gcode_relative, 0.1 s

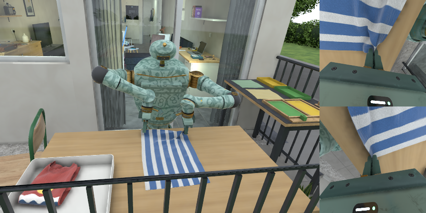R 409 -111 815, 17 -11 -98, 98 -1 17, 2. L 436 137 822, -13 4 -99, -99 1 13, 3. Base. Camera 1421 -103 1461, -90 7 -43, 6 100 4

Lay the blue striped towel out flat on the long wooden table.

T1 G91 G1 X-0.6 Y0.1 Z-1.4 A0.0 B0.0 C0.0 S0.3
T2 G91 G1 X0.0 Y0.0 Z0.0 A0.0 B0.0 C0.0 S0.0
